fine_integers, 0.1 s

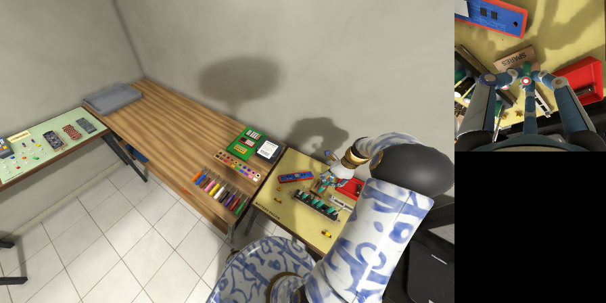R 579 9 847, 0 0 -100, 49 -87 0, 11, tips 0 -22 147, 7 5 147, -8 5 147. Base. Camera 2 196 1505, 51 38 -77, 59 -81 0
57943,871,84670,30358,7934,43,1090,0,-2212,14749,721,520,14747,-810,466,14693,0,0,0

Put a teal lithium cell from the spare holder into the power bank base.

57940,875,86453,30323,8066,40,0,0,-1041,14289,162,-479,14267,-380,-315,14325,-10,-2,3
